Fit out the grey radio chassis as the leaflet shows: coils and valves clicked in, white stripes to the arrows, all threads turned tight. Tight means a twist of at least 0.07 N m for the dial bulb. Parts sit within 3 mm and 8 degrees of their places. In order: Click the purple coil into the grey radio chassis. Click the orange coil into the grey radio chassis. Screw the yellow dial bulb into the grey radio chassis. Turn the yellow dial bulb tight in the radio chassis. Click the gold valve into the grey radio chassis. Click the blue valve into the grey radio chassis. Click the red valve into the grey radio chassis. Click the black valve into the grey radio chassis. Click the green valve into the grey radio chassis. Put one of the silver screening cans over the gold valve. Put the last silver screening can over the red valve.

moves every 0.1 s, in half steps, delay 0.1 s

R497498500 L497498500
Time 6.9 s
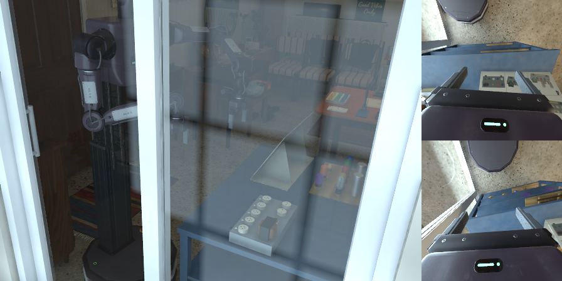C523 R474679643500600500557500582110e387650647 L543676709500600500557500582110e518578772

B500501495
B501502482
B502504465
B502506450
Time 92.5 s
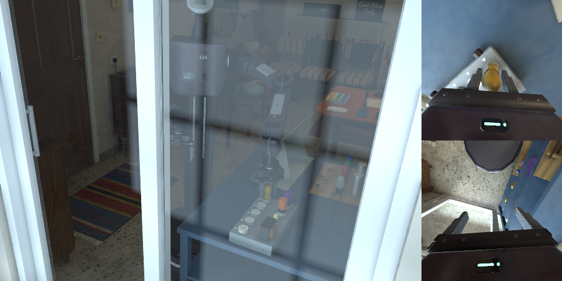C523 R474708673500600500600500491110e435679751 L572719616500600500596500528044e588616681

L499476504e499486494
L499450504
L499432504
L499424507
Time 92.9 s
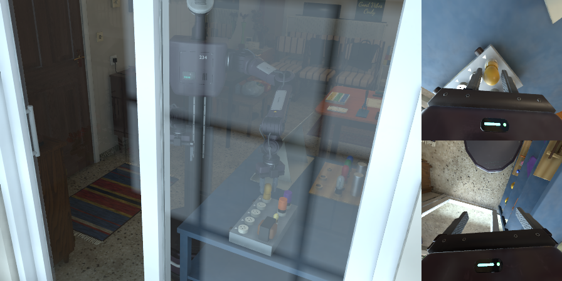C523 R474707673500600500600500491110e435679751 L572714615500600500596500528044e590613681

L507420511e517458508
L514424514e518450509
L526432525e524452521
L540440537e534458532
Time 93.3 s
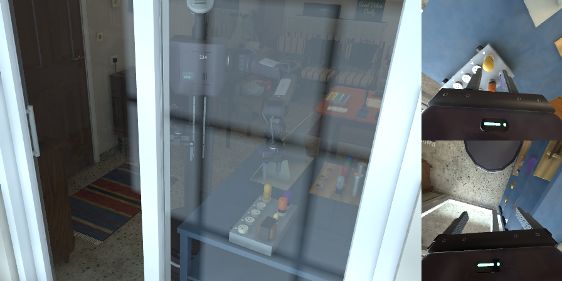C523 R474708673500600500600500491110e435679751 L575695618500600499596500528044e595604684

Re502500497 L556456549501504498500e539464544
L568470559501508498500e545478553
L575486567502512501500e550498565
L579494570502512501507e546500567
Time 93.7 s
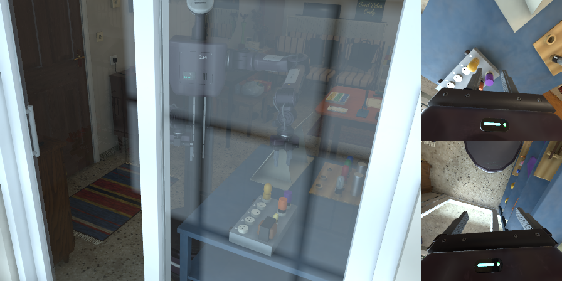C523 R474708673500600500600500491110e435679751 L588687628500600500597500524044e605596695

L581502572500512500500
L579500570500512500500
L581500572501512498500
L582500570501512498500
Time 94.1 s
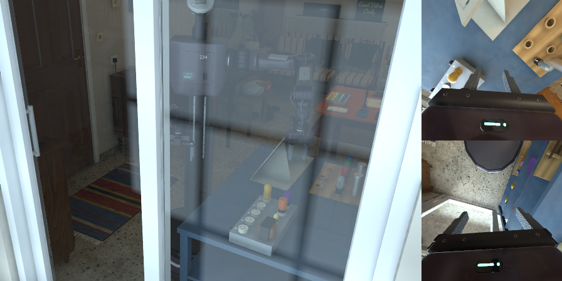C523 R474707673500600500600500491110e435679751 L604687642500600500599500516051e616598712

L582500570500512500500
L582502570500512500500
L581502572501512498500
L581500572501512498500
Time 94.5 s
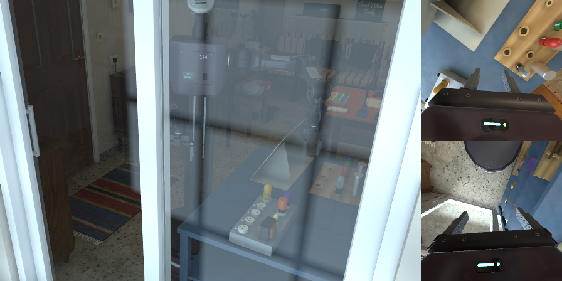C523 R474708673500600500600500491110e435679751 L626688659500600500600500505051e621603728

L582500570498512499500
L582500570498512499500e504506547
L581500572501512498500e501496537
L581500572501512498500e502488530
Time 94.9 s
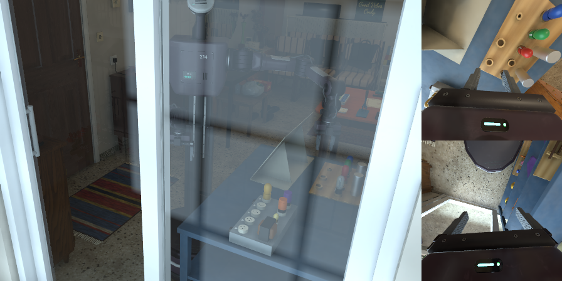C523 R474707673500600500600500491110e435678751 L644688674500600500600500496051e622607741

L581500569500512500500e501484521
L582500570500514500500e499478514
L582500570500514497500e499478507
Re501496498 L581502572500512497500e499478494
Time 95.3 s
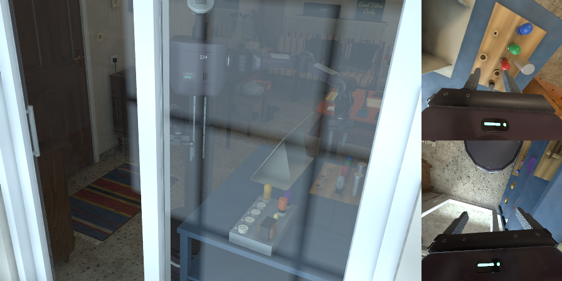C523 R474707673500600500600500491110e435679751 L663689689500600500599500485051e622604747

L578502569500512500500e499482482
L576504565500510500500e502492471
L563512552500508497500e500506467
L548524543
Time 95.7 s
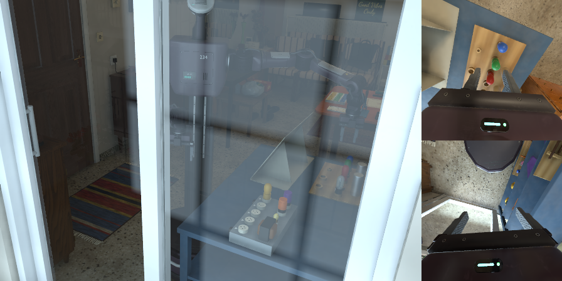C523 R474708673500600500600500491110e435679751 L681690703500600500597500477051e622600745

L535536533500502500500
L526544528
L519550518
L511552511
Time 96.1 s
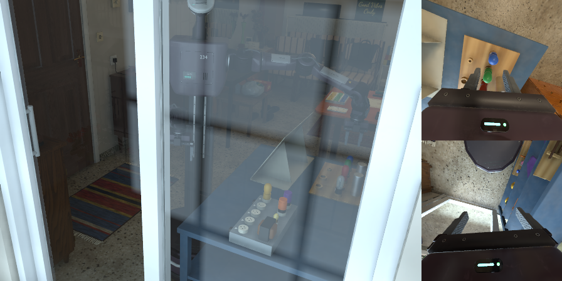C523 R474707673500600500600500491110e435679751 L688698709500600500597500476051e622604737

L502548507
L498538506
L496520505
hold
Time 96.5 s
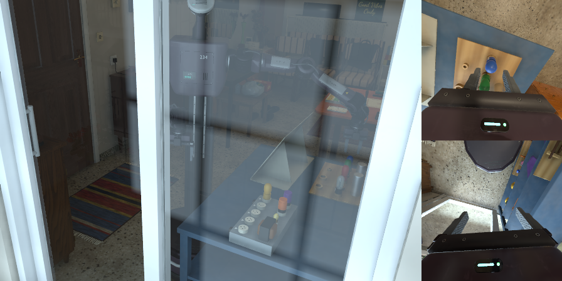C523 R474708673500600500600500491110e435679751 L690710710500600500597500476051e622608732

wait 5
L496498502
hold
L496496502
hold
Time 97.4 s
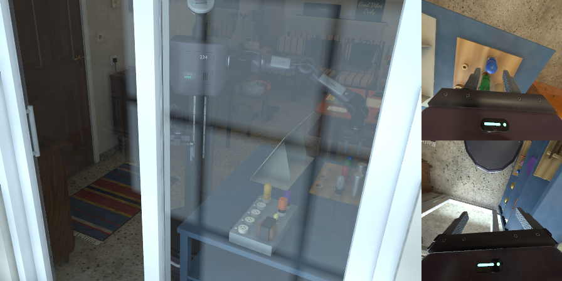C523 R474708673500600500600500491110e435679751 L690710710500600500597500476051e622608732

hold
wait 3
L496506502500506500500
L494516501500514500500
L494526501498514499500
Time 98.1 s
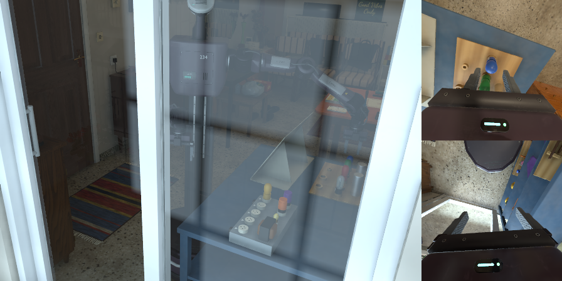C523 R474708673500600500600500491110e435679751 L690710710500600500597500475051e622608732

L497536500498510499500
L498544503500506500500
L496546502
L496538502
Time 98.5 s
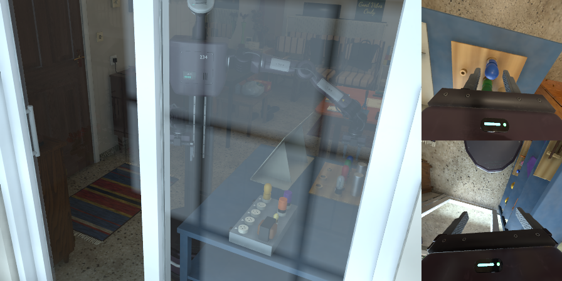C523 R474708673500600500600500491110e435679751 L690719710500600500594500466051e621611730

L496528502
L498512503
hold
hold
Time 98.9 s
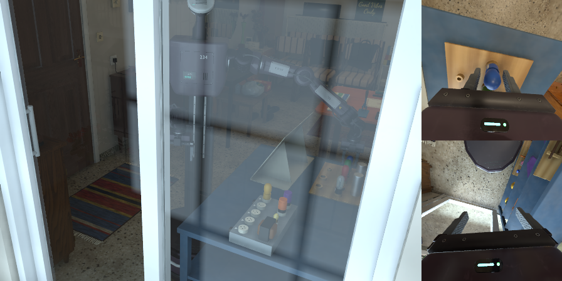C523 R474708673500600500600500491110e435679751 L689726710500600500594500466051e620616728

L497496500498500499460
L497496500500500500460
L496496502500500500460
hold
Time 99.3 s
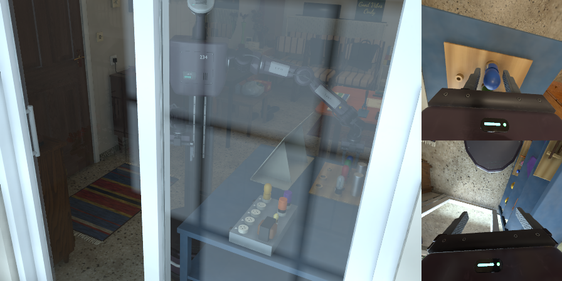C523 R474708673500600500600500491110e435679751 L690726710500600500594500466051e620616728

hold
L496496502500500500460
hold
hold
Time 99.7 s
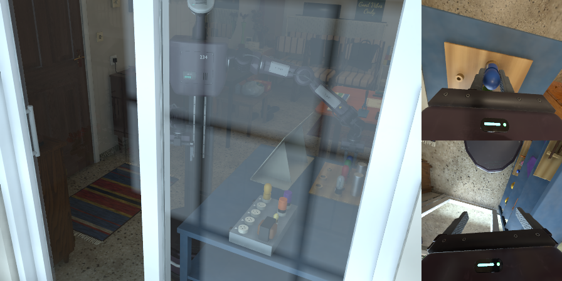C523 R474708673500600500600500491110e435679751 L690726710500600500594500466032e620616728

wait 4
L499474502
L499450502
L494432501
L490424497
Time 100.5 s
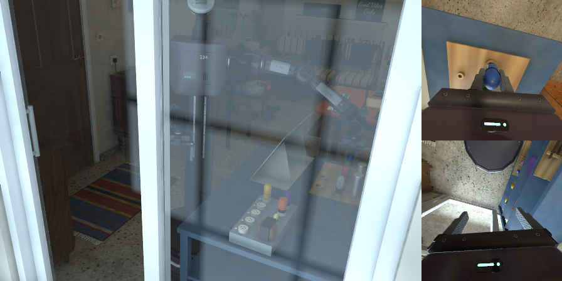C523 R474708673500600500600500491110e435679751 L690721710500600499594499466032e621612729

L482422491500500500500
L471428485
L461436475
L452446464
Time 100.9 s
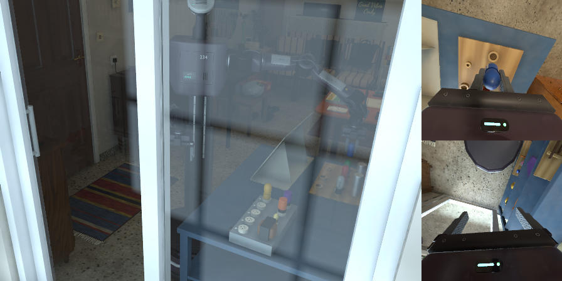C523 R474708673500600500600500491110e435679751 L687705707501600499594499466032e622604737

L439458452502494501500e501496524
L429468441502490501500
L421480435500488500500
L418488433500486500500
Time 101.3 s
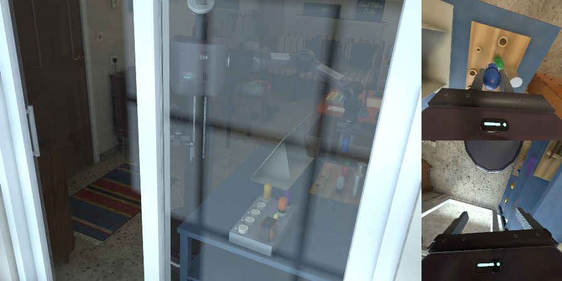C523 R474708673500600500600500491110e435679751 L674695697501600500595499470032e622602745

L417488431499486502500
L418490433499486502500
L419490431500486500500
L418490430500486500500
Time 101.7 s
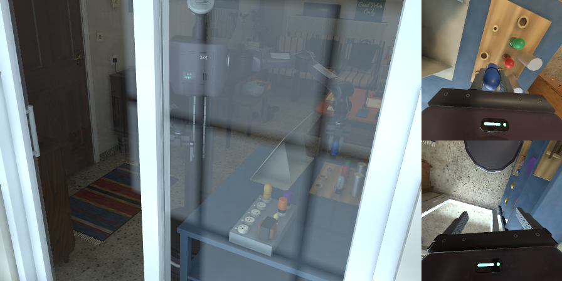C523 R474708673500600500600500491110e435679751 L656693682501600500598499480032e622602744

L417488431499486502500
L418488433499486502500
L418490433500486500500
L418490433500486500500
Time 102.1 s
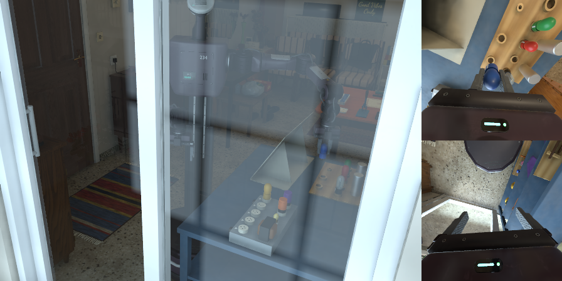C523 R474708673500600500600500491110e435679751 L638691666500600500600500491032e622604735

L417488431500486500500
L418488433500486500500e485508432
L418490433500488500500e482500430
L418490433500488500500e474502423
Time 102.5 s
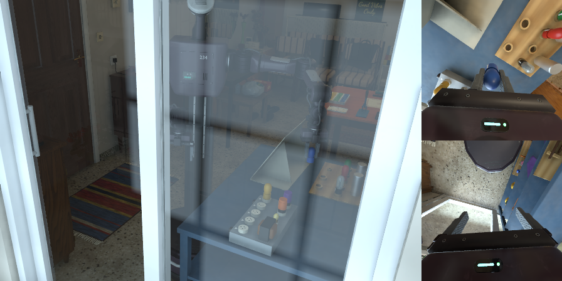C523 R474708673500600500600500491110e435679751 L622690652501600500600499501032e620606722

L419488431500486500500e468504424
L420490434500486500500e464498423
L418490433497486500500e460488422
Re501500496 L417488431497486500500e450480422
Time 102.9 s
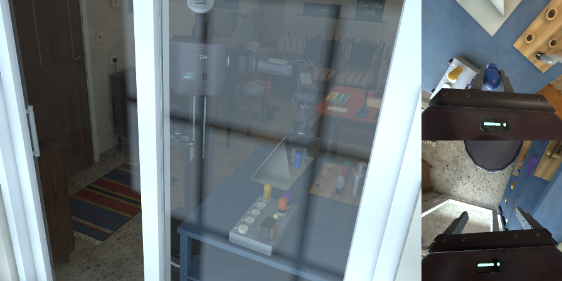C523 R474708673500600500600500491110e435679751 L603688635500600501599499512032e613606706

L417490434500486500500e441472420
L418488433500486500500e432472421
L420492434500486500500e424472425
L424500438498488499500e417472431
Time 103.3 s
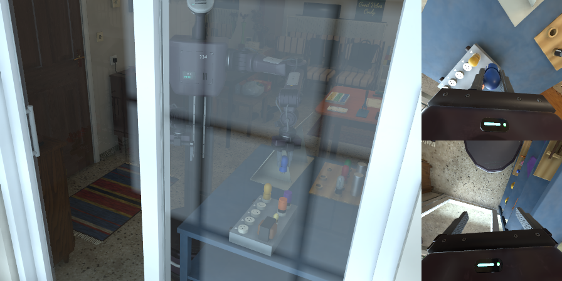C523 R474707673500600500600500491110e435678751 L584686620500600501597500523032e601600689

L437508448498492499500e422486444
L451516459e435506456
L460530471
L467540477
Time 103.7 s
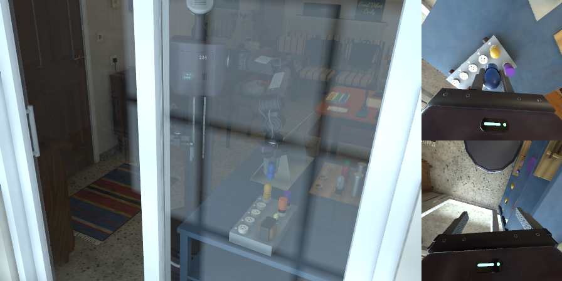C523 R474707673500600500600500491110e435679751 L570688608501600501596499529032e585597677

L475548483
L483554489
L488556496
L493556499
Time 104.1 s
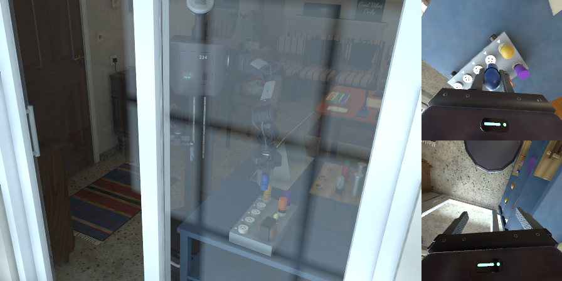C523 R474708673500600500600500491110e435679751 L565699603501600501596499529032e575604672

L496548502
L498536503
L499520504
hold
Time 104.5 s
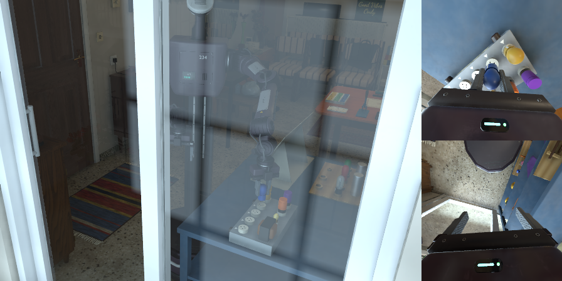C523 R474708673500600500600500491110e435679751 L564710602501600500596499529032e571611671

hold
L498496506500498500500
hold
L499498504
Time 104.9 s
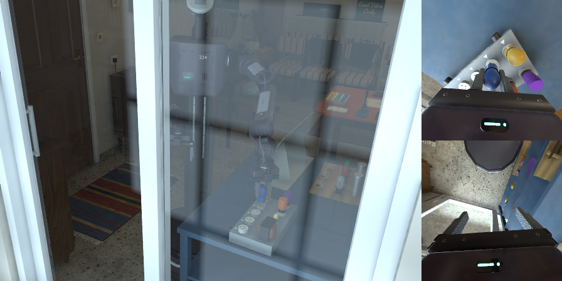C523 R474708673500600500600500491110e435679751 L564711602501600500596499529032e570612671

hold
hold
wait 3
L499496507
hold
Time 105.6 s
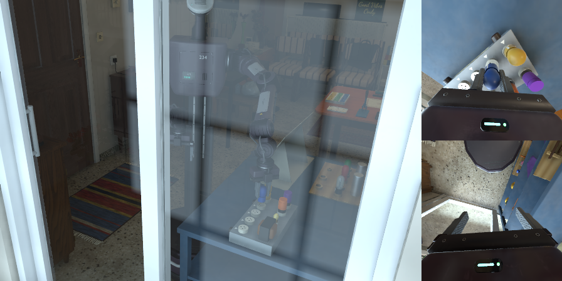C523 R474708673500600500600500491110e435679751 L564711602500600500595499530032e570612671

hold
hold
hold
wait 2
L499506504
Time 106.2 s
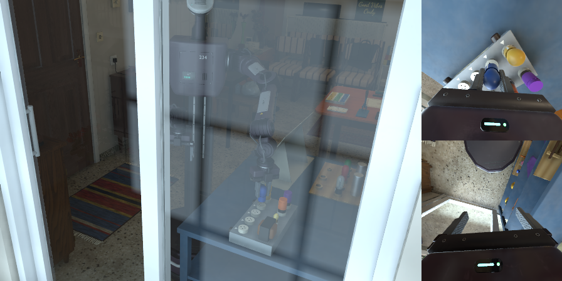C523 R474708673500600500600500491110e435679751 L564711602500600500595499530032e571612671

L500514503500502500500
L499516502
L498512503
L498514506
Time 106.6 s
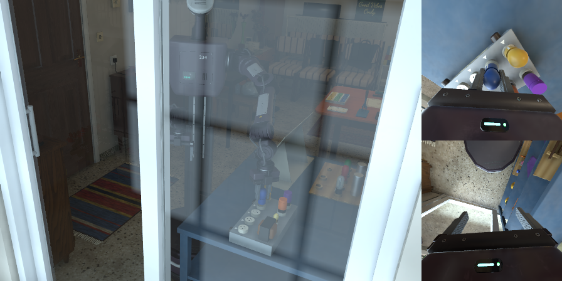C523 R474708673500600500600500491110e435679751 L564714602500600501596499529032e569614671

L499518504
L499518504
L499526504
L499534504
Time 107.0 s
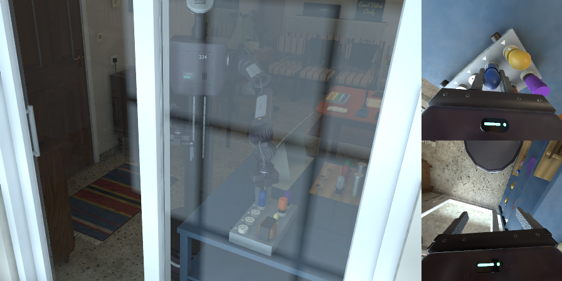C523 R474707674500600500600500491110e435679751 L564716602500600500596500529032e567616671

L498540503
hold
hold
L499524504
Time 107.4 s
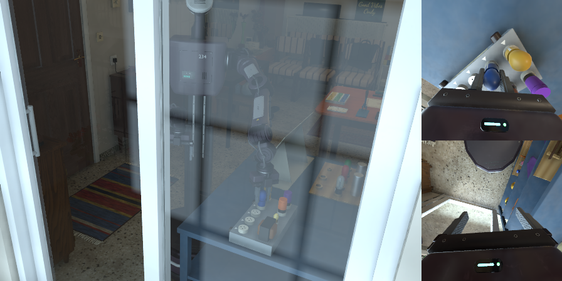C523 R473707674500600500600500491110e435679751 L565717602501600499596500529032e564618670

L499510504
L499506504
hold
hold
